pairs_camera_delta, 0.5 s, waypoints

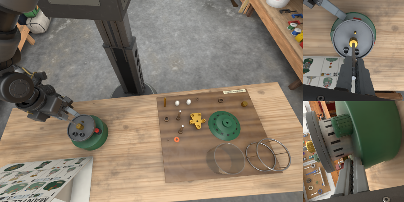R -352 76 715, 83 55 0, -19 29 94, 3. L -320 57 526, 7 45 89, 99 9 -12, 7. Base. Camera 735, -6 -45 -89

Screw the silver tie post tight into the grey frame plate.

R: position x=-2 y=+3 z=+2 rotation rx=+0.3 ry=-0.3 rz=+0.3 grip=+4 | L: position x=-1 y=+1 z=+2 rotation rx=+0.6 ry=+0.9 rz=+1.4 grip=+15 | base forward=+0 left=+0 turn_left=+0.0
